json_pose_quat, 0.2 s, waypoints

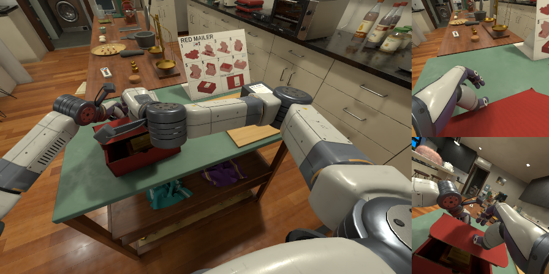R 552 10 987, 54 26 -80, 82 6 57, 29, tips 15 25 124, 24 69 126, 6 70 126, -10 41 66, -21 39 60. L 711 34 857, 4 -53 -85, -100 -8 0, 29, tips 16 -26 124, 24 -70 125, 6 -70 125, -10 -40 66, -22 -39 59. Base. Camera 123 -32 1288, 63 -28 -72, -40 -91 0
{"right": {"position": [0.552, 0.010, 0.987], "rotation": [0.127, 0.622, 0.715, 0.292], "gripper": 0.029, "thumb": [0.015, 0.025, 0.124], "index": [0.024, 0.069, 0.126], "middle": [0.006, 0.070, 0.126], "ring": [-0.010, 0.041, 0.066], "little": [-0.021, 0.039, 0.060]}, "left": {"position": [0.711, 0.034, 0.857], "rotation": [0.187, 0.705, -0.653, 0.204], "gripper": 0.029, "thumb": [0.016, -0.026, 0.124], "index": [0.024, -0.070, 0.125], "middle": [0.006, -0.070, 0.125], "ring": [-0.010, -0.040, 0.066], "little": [-0.022, -0.039, 0.059]}, "base": [0.000, 0.000, 0.000]}

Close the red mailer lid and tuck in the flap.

{"right": {"position": [0.549, 0.013, 0.962], "rotation": [0.129, 0.622, 0.716, 0.288], "gripper": 0.030, "thumb": [0.015, 0.024, 0.124], "index": [0.024, 0.070, 0.125], "ring": [-0.010, 0.040, 0.066]}, "left": {"position": [0.710, 0.033, 0.855], "rotation": [0.187, 0.705, -0.654, 0.202], "gripper": 0.031, "thumb": [0.015, -0.023, 0.125], "middle": [0.006, -0.071, 0.125], "ring": [-0.010, -0.040, 0.065], "little": [-0.022, -0.040, 0.058]}}
